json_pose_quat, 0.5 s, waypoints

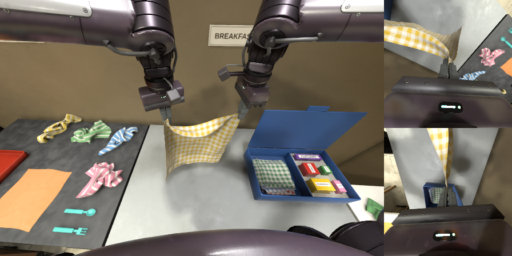R 447 -204 376, 0 0 -100, 100 2 0, 2. L 440 47 378, 0 1 -100, -32 95 1, 2. Base. Head -5 48. Camera 135 -8 677, 66 -6 -75, -9 -100 0
{"right": {"position": [0.447, -0.204, 0.376], "rotation": [0.001, 0.699, 0.715, 0.000], "gripper": 0.002}, "left": {"position": [0.440, 0.047, 0.378], "rotation": [0.001, 0.163, -0.987, -0.005], "gripper": 0.002}, "base": [0.000, 0.000, 0.000], "head": [-0.088, 0.839]}

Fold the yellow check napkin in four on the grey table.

{"right": {"position": [0.446, -0.205, 0.377], "gripper": 0.000}, "left": {"position": [0.440, 0.048, 0.378], "rotation": [-0.002, 0.341, -0.940, -0.004], "gripper": 0.000}}
